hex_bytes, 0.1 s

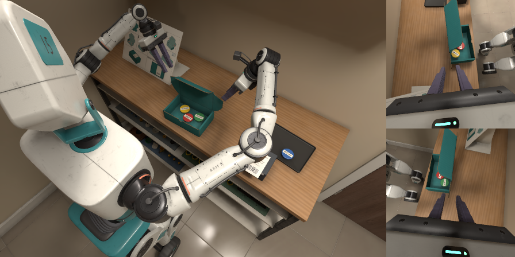R 134 687 638, -39 89 24, 57 3 82, 34. L -140 686 821, 36 89 -27, -55 -3 -84, 34. Base. Camera 1701, -2 83 56, 100 2 0

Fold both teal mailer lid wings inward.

8087E98CE7C38047E3BB07FD8078C981780F828BC2800800800
